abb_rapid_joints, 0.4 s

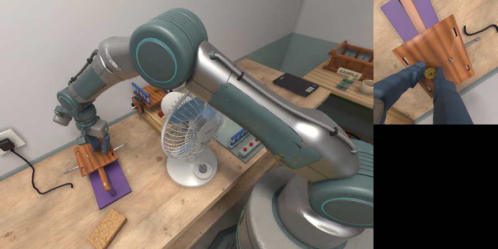R joints -18 54 71 3 47 77, 710 229 103, 13 7 -99, 86 49 15, 23. Torso joints 273. Base. Camera 135 322 658, 49 -52 -70, -75 -66 -4
MoveAbsJ [-18.0,53.6,71.2,2.5,47.0,76.8], vmax, fine, tool0;
g_MoveTo 22.9;
Set_torso [273.1];
Set_base [0.0,0.0,0.0];

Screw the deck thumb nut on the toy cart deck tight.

MoveAbsJ [-18.8,53.5,71.5,-2.4,46.4,100.3], vmax, fine, tool0;
g_MoveTo 0.0;
